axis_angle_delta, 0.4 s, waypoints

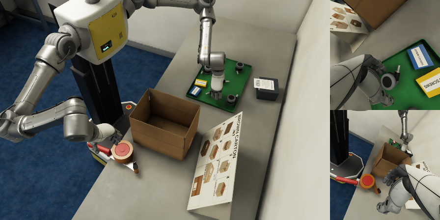R 462 -423 1083, -2 -17 -98, 11 98 -17, 60, tips 12 13 134, 25 89 135, 6 89 136, -11 89 131. L 610 300 846, -1 49 -87, -40 80 46, 74, tips 11 -6 134, 25 -96 136, 6 -96 135, -11 -97 131. Base. Camera 964 -682 1992, -36 48 -80, 81 59 -1

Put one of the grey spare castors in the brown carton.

right position: 0.0 0.0 0.0; rotation: 0.92 0.29 -0.27 0.4; thumb: 0.0 0.0 0.0; index: 0.0 0.0 0.0; middle: 0.0 0.0 0.0; ring: 0.0 0.0 0.0
left position: 0.0 0.0 -2.4; rotation: -0.08 -0.94 -0.33 0.2; gripper: 7.3; thumb: 0.0 0.0 0.0; index: 0.0 0.0 0.0; middle: 0.0 0.0 0.1; ring: 0.0 0.0 0.0
base: 0.0 0.1 -0.1
